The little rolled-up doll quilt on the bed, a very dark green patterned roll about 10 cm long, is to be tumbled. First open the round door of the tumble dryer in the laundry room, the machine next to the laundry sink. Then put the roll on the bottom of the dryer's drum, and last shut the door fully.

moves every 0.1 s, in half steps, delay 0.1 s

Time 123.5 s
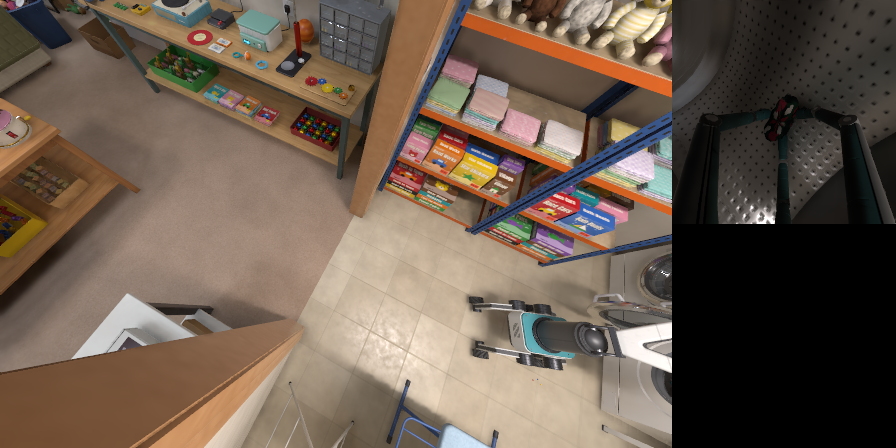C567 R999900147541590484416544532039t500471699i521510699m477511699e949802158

hold
R497496501
hold
Rt500510497i495493498m506493498
Rt500501500i500500501m500500501
Rt500499500i501501500m499500500
Rt500499500i501501500m499500500
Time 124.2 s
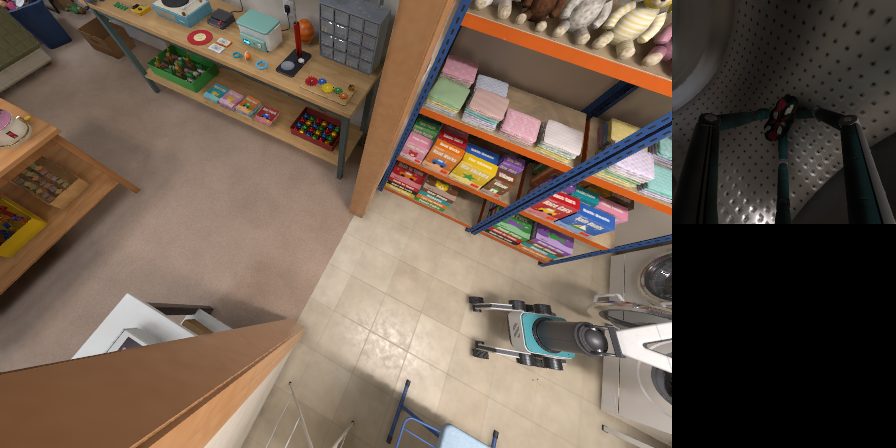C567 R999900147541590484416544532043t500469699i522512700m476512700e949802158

Rt500499500i502500499m498500499
Rt500498500i502500500m498501500
Rt500495500i509504500m494504500
Rt500494500i508505500m494504500
Rt500497500i505504500m496503500
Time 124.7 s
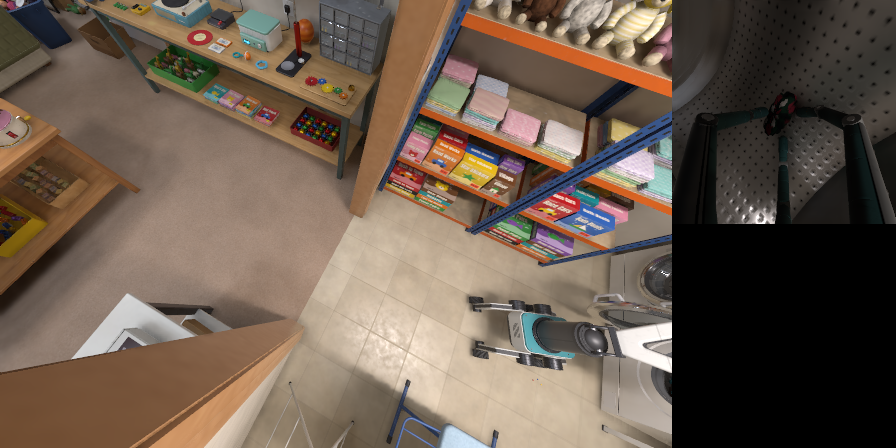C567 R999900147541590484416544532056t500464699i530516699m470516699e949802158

Rt500501500m499502500
R494492501498500499500t500500501i501502500m498502500
R493478503497500493500
R489460505495500487500t500499500
R487444505492500480500
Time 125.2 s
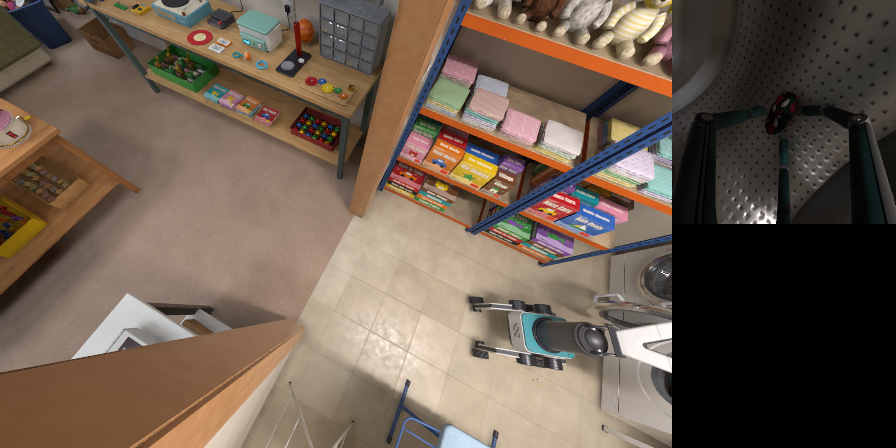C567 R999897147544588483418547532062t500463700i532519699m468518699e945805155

R482432509489500473500t500502499i499499500m501500500
R475430512487500467500t500507499i493496499m507497499
R467432516486500461500t500502500i499499500m501500500
R459434520485500458500t500502500i497498500m503498500
R447434527485500458500t500507499i491495499m508495499
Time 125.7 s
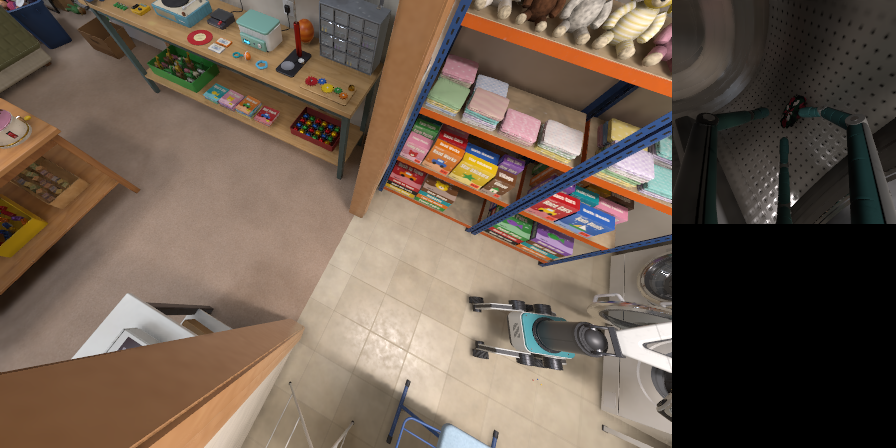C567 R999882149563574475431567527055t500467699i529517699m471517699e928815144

R435434535486498464500t500503501i498499501m503498501
R422436543488498468500t500505499i494496499m506496499e403540486
R412438546489500470500t500498501i503502501m497501501
R401440548491500474500
R397442548492500480500m497502501
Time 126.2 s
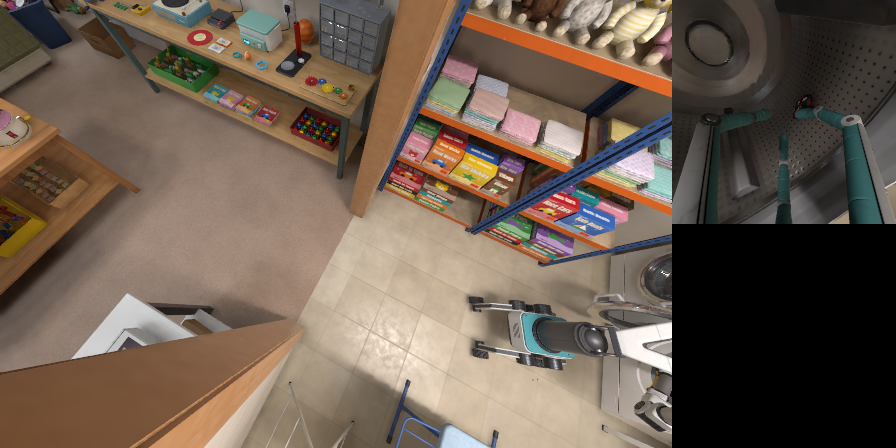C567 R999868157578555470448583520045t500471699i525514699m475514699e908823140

R391446546493500485500
R386450545
R383452546497500493500i501500500
R382452545
R382452545
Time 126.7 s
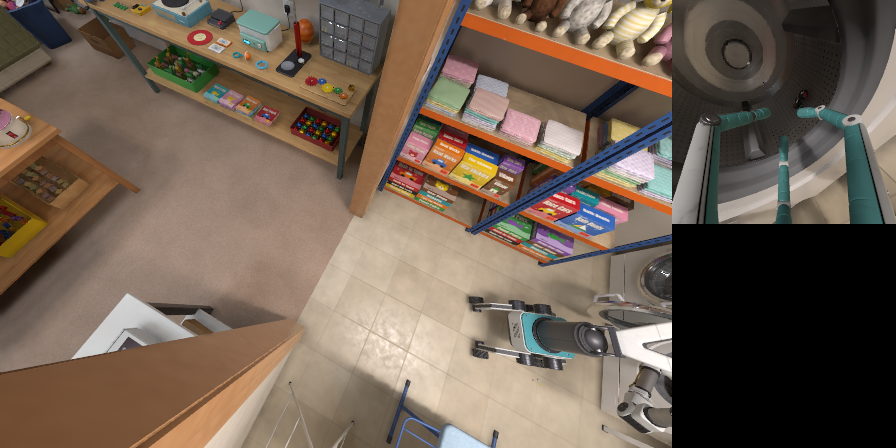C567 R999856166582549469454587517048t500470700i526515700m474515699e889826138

R382452545498502496500
R392456540
R412466532
R442476521
R469488513
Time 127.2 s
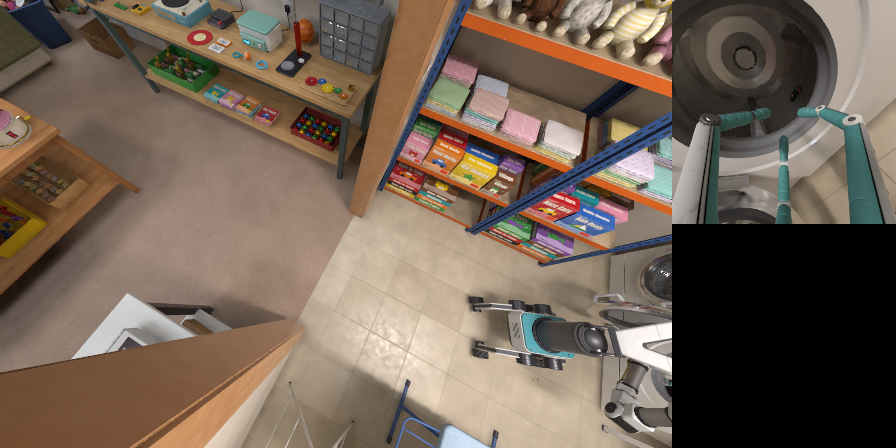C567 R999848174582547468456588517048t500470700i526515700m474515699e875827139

hold
hold
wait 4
R501500503
hold
hold
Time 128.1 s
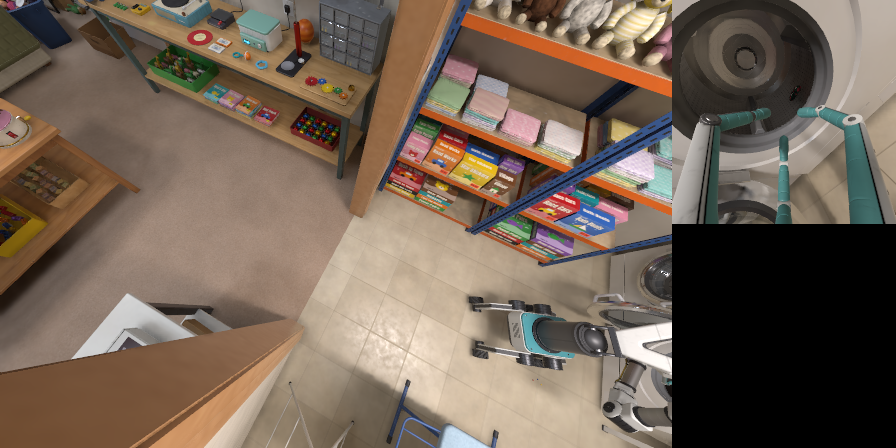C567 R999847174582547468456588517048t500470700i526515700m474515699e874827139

hold
R500500500
B496502500
B487506501
B477510502
B468514502
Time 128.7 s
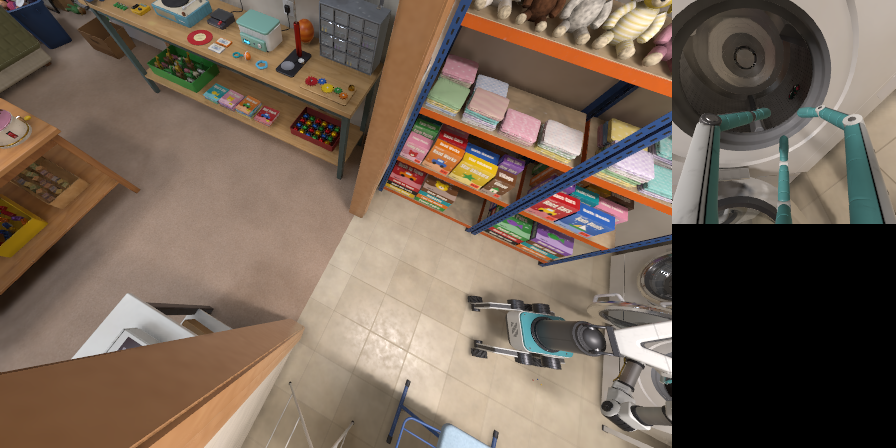C567 R996848177582547469456588517048t500470700i526515700m474515699e870827142

B460517503
B453521503
B447523504
B442525504
B438526504
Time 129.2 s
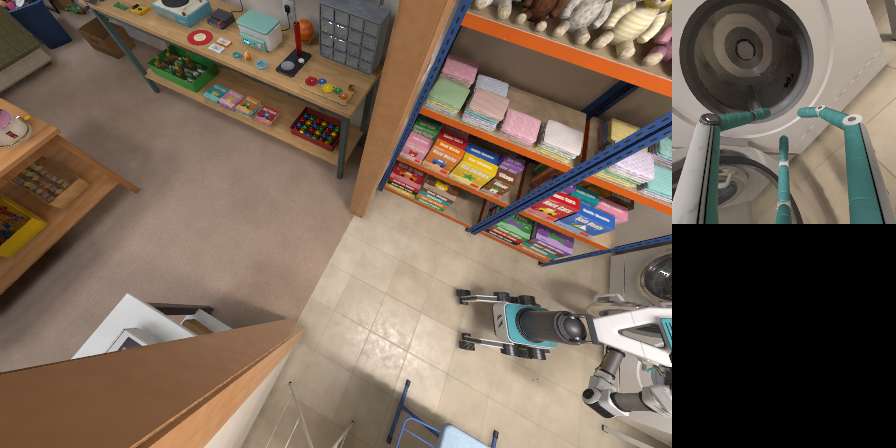C567 R973848194583547469456588516048t500470700i526515700m474515699e848827157

B436527504
B436528505
B437527505
B439526504
B442524504
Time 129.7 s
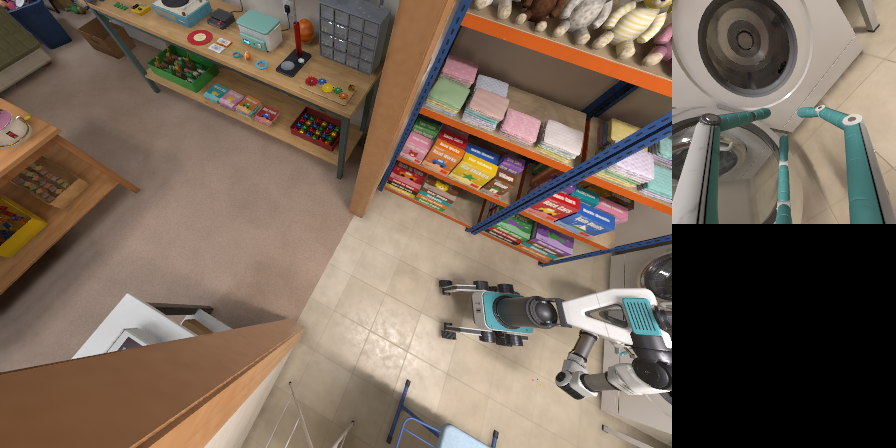C567 R942847214583547471455588516048t500470700i526515700m474515699e817827175

B447523504
B454520503
B462517502
B470513502
B479509502
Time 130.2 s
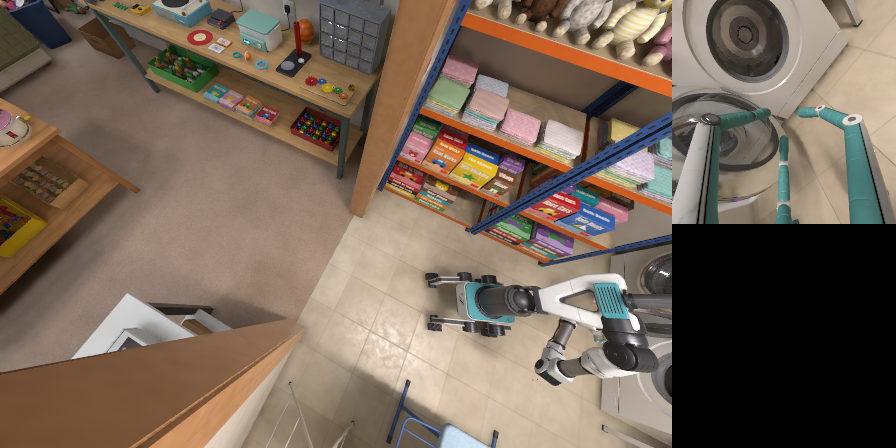C567 R921847228583547472455588515048t500470700i526515700m474515699e796827187

B488505501
hold
hold
R499500502
hold
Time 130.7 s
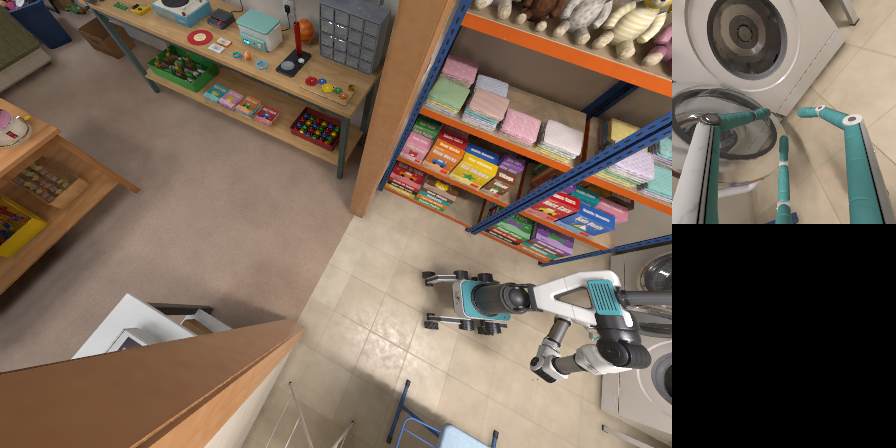C567 R918848229583547472455588515048t500470700i526515700m474515699e793827189

hold
hold
R496498512507506497500
R494494523513512495500
R490492539523518491500
R489490548530524489500
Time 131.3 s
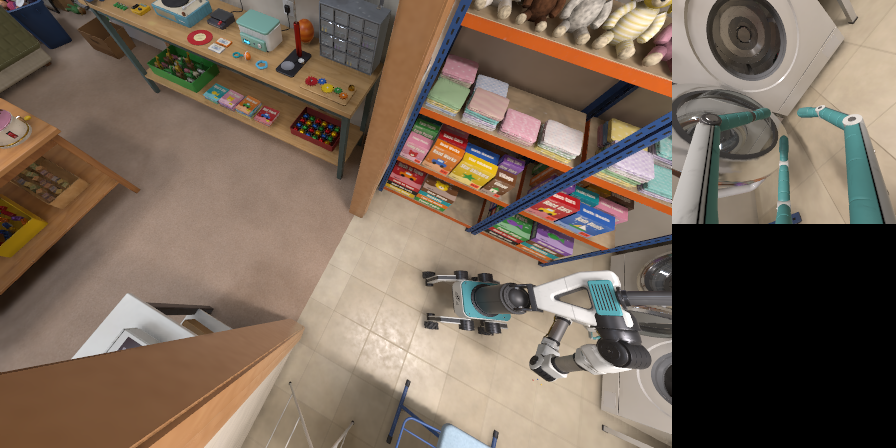C567 R917847232583547471457588521048t500470700i526515700m474515699e792828194

R488488557533528487500
R488488560535530485500
R488490560535530485500
R488490560535530485500
R488488560536530486500
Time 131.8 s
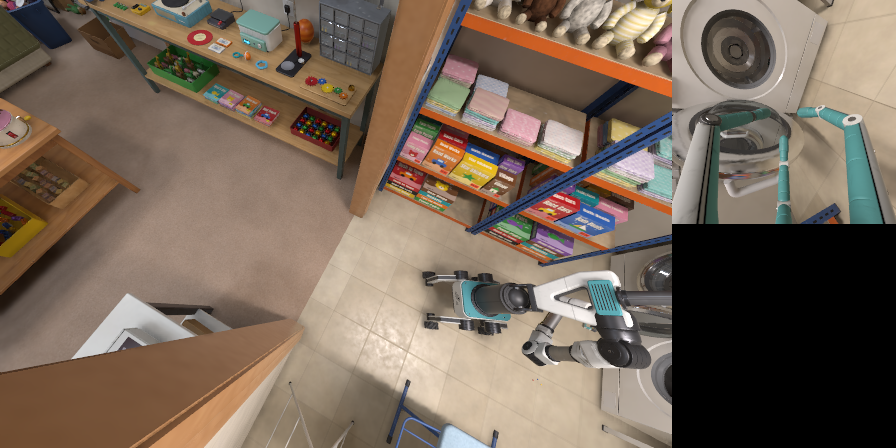C567 R915845243581547465473583549048t500470700i526515700m474515699e790832212

R488488560536528486500
R491488559536528486500
R499490562535528485500
R509490564535528485500
R521490565536528483500
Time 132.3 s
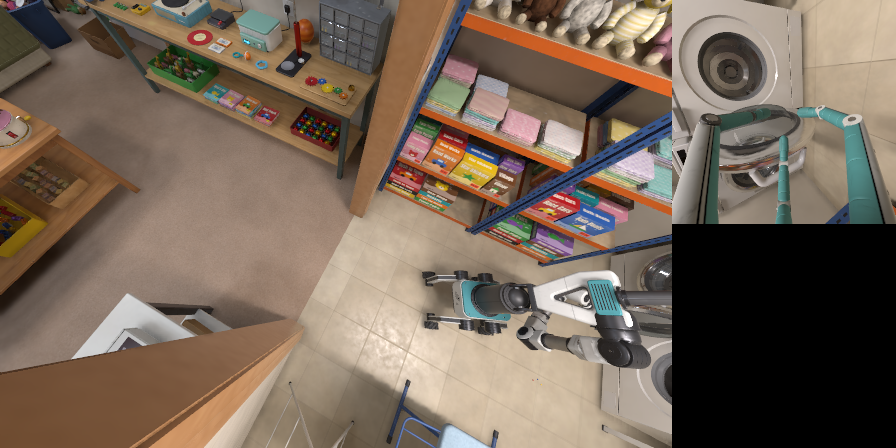C567 R913843255578548461494569573048t500470700i526515700m474515699e790832230

R531490568534528482500
R537492569535528481500
R541494572535526481500e547484573
R542492570535526481500e551482567
R542494570535526481500e567484551
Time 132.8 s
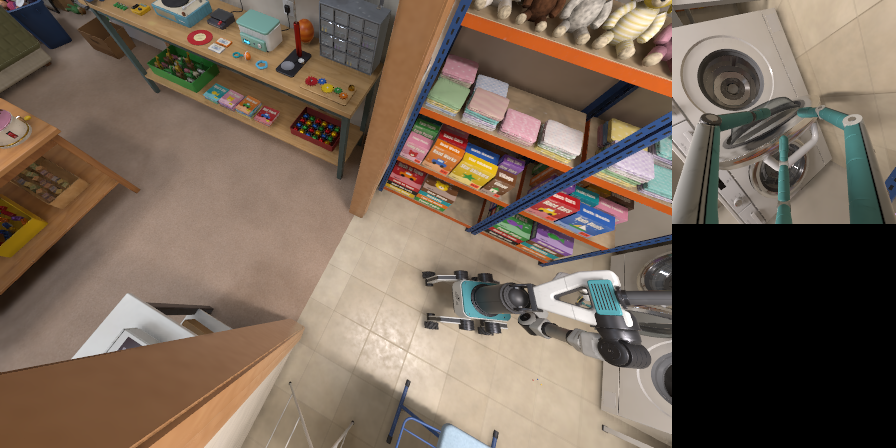C567 R920841269576548457518547586048t500470700i526515700m474515699e798829247

R543492571535526481500e582484537
R543492571535526481500e592482525
R543492571537524482500e596478523
R542492570537526482500e594472526
R540494569536524483500e590468528
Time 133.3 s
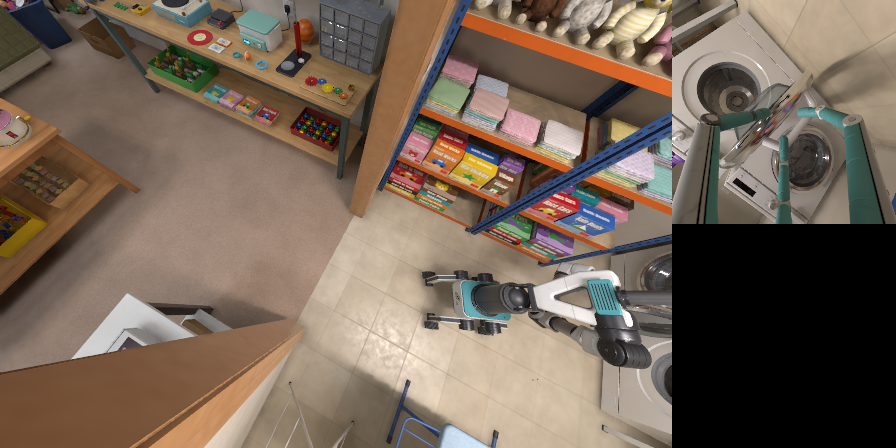C567 R929840284575549455540520589048t500470700i526515700m474515699e816825254

R535494558530522484500e573468528
R525494544522516489500e552474524
R515496525e529484515
R506498512507504497500e514494505
hold
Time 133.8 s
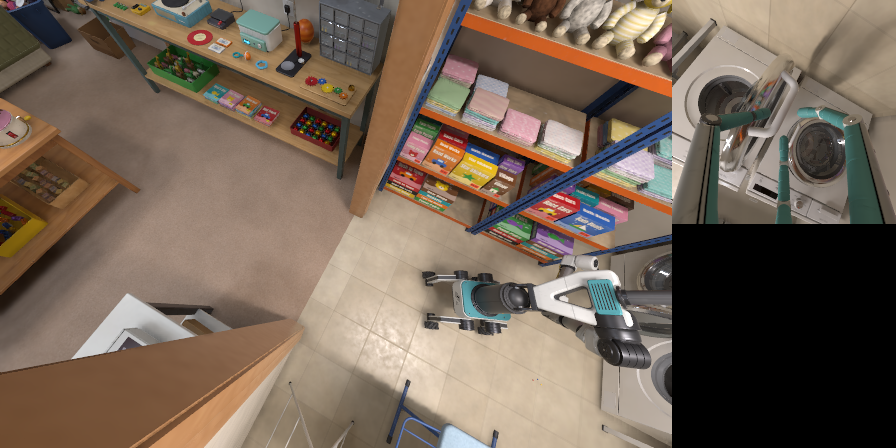C567 R935839293574550454553501585048t500470700i526515700m474515699e827820258

R499500502
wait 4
R498500499
hold
hold
R510508492e517498485
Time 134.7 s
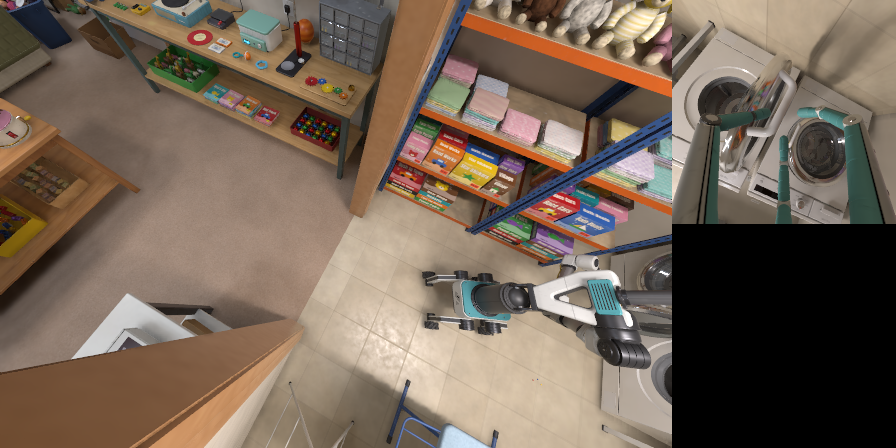C567 R935839294573550454553500585048t500470700i526515700m474515699e827820258

R523516484e533498474
R540526474e539496468
R552534467e536496472
R559538463
R560540462
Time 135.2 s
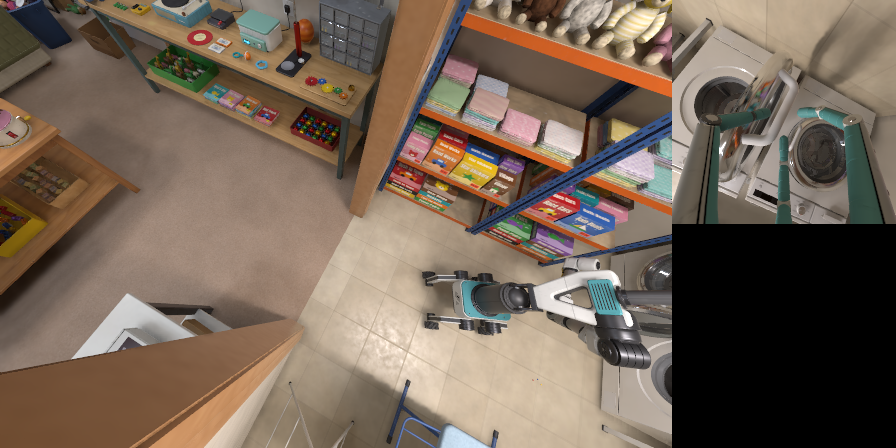C567 R943844289573550454553500585048t500470700i526515700m474515699e833820253

R553534466
R539526476
R522516486
hold
hold
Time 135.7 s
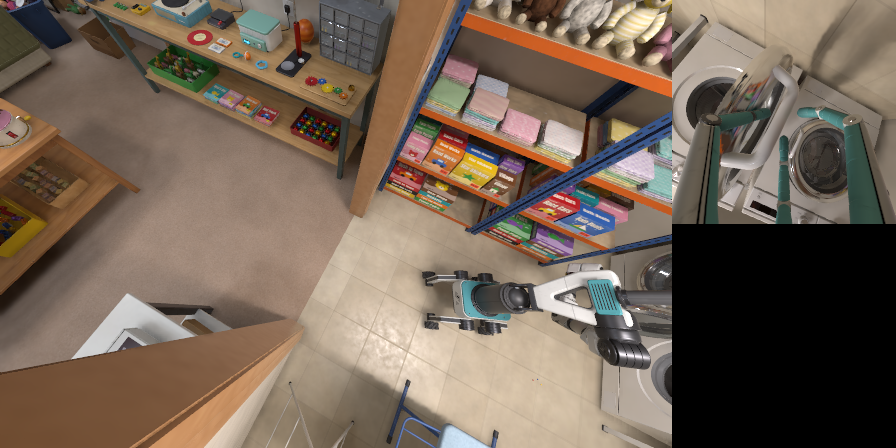C567 R951850284573550454553500585048t500470700i526515700m474515699e837819251

Rt500503500i497499500m502499500
Rt500505500i495498500m504498500
Rt500505500m504498500
Rt500505500i496497500m504498500
Rt500505500i496497500m504498500
Rm504498500
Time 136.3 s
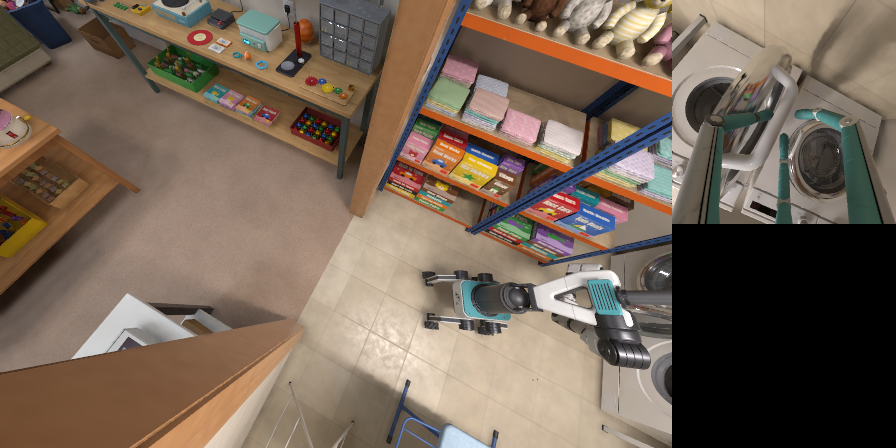C567 R951850284573550454553500585035t500477700i521512700m479512699e837819251

Rt500503499i496498499m504498499
Rt500510497i489493496m511494496
R497498498t500501500i499500500m501499500
R490498483500498500500t500498501
R477500462i506503503
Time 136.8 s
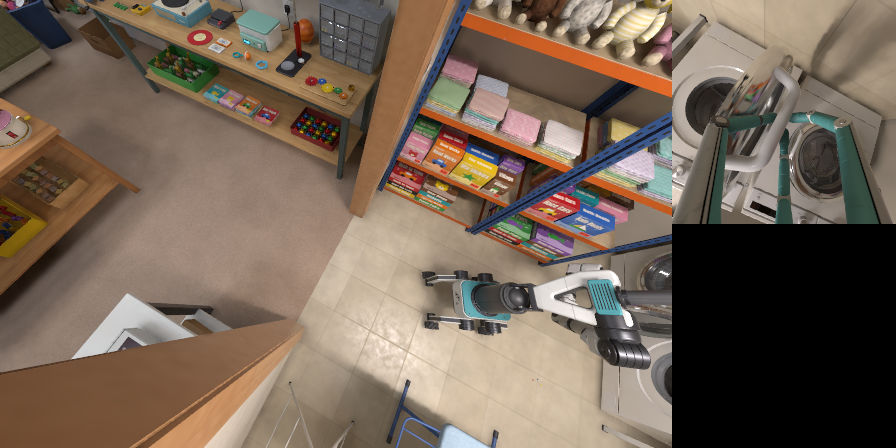C567 R951849283573550454553500585020t500483699i514509698m486508698e837819250

R464502429498496499500i504501501m498501501
R450500403499496497500
R447500383499494497500i502499500e440544386
R447500376499494497500e440536379
R455500372497494498500e443526378
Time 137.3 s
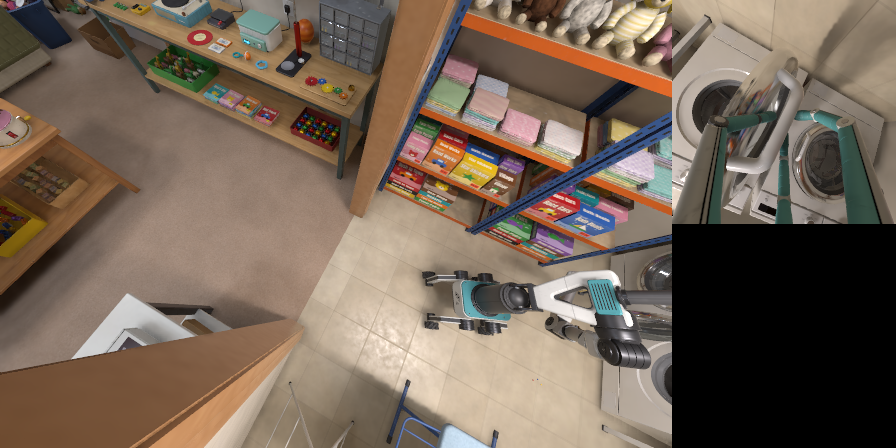C567 R943850267575550457550499587029t500480700i519511700m483510699e826828231

R459500370497496498500i500499500e444518381
R467498368497496498500e446508380
R474498368499496497500i499498499e451500381
R481500368497494498500i499499499e454492381
R487500367e457484383
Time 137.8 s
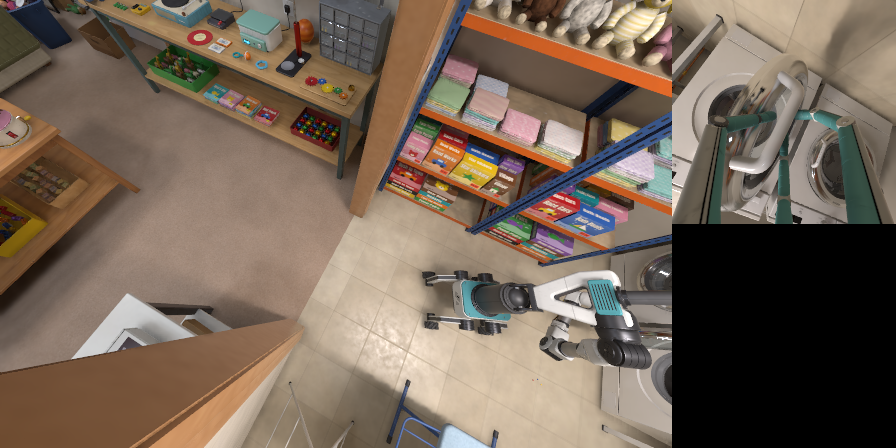C567 R936849239578548460546499589029t500480700i519510700m483510699e814830205

R495500366497494498500i499500500
R501498365499494497500
R508498365499494497500
R514498367
R522498369498496499500e483454401
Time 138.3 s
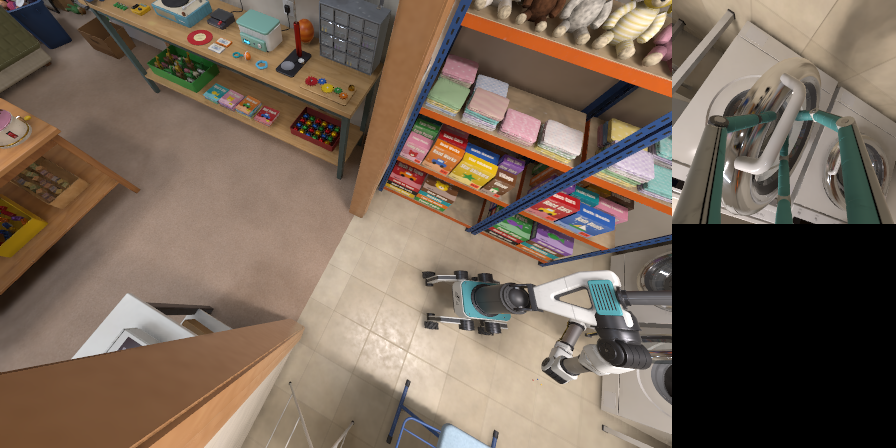C567 R936850211580547463542500591028t500480700i518511699m483510699e806823182

R529498370498494499500e490450406
R535500371499494497500e495448409
R541500370499494497500
R547498375499494497500
R553498377498494499500
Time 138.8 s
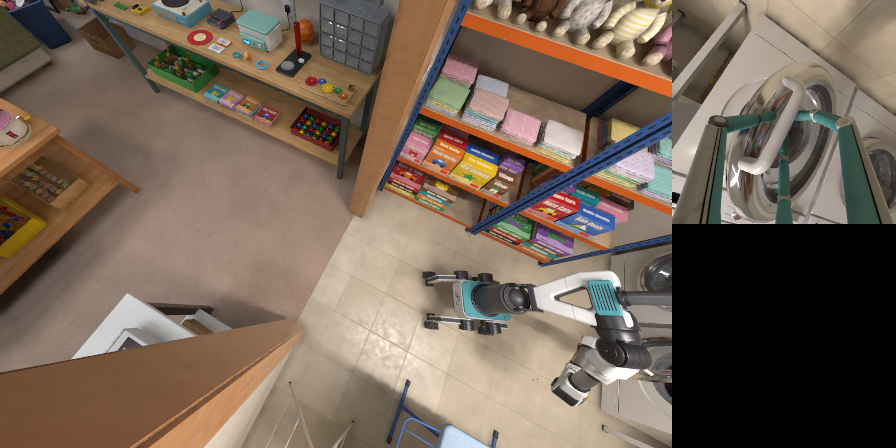C567 R943850184582546466538500592028t500480699i518510699m483510699e804813163

R560498381498494499500
R566498383498494499500
R573498387499494497500
R578496391499494497500
R579498399499494497500
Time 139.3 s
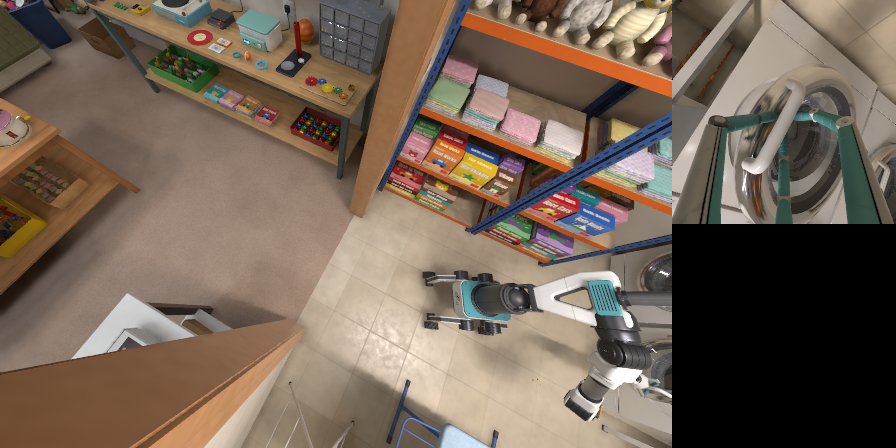C567 R957850159584544469534500594028t500480700i518510699m483510699e810806156

R578498408
R572498423498496499500
R565498438498496499500
R557498449
R549496456
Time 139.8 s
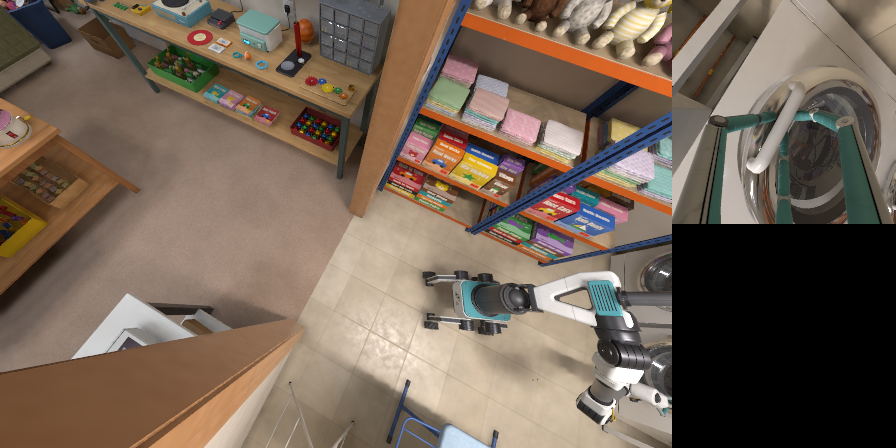C567 R973850142586543472531500595028t500480700i518510699m483510699e822803156

R545496463500498500500
R540498470
R536498476500498500500
R532498478m497500501
R527498482m495500502
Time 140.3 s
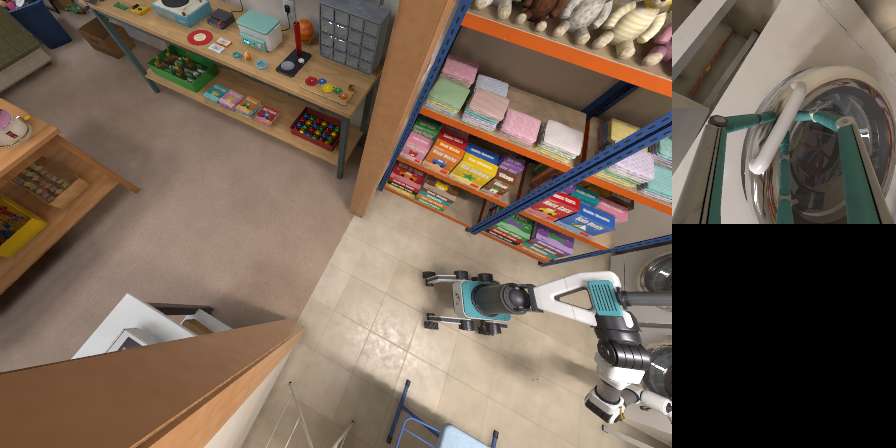C567 R981849135586543473530500595026t500480699i518510699m487511698e830801157

R525498485m493499502
R520498489498500499500m491499503
Rm490499504
Rm489499504
Rt500498501m488499505
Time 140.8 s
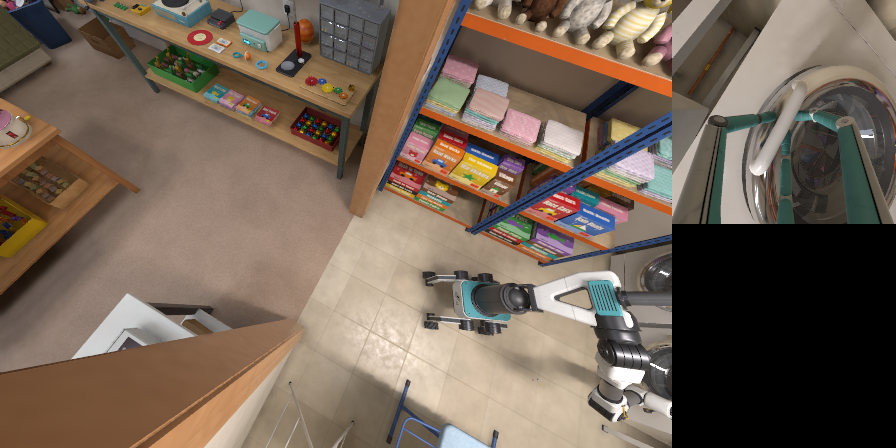C567 R984850133587542473529500596025t500480699i518510699m488511697e832801159

R507498497500500500500m486499505
Rm485499505
Rm484499504
R512498494m483500505
R520498489m482500505
R523498487m481500505
Rm479500505
Rm478500506
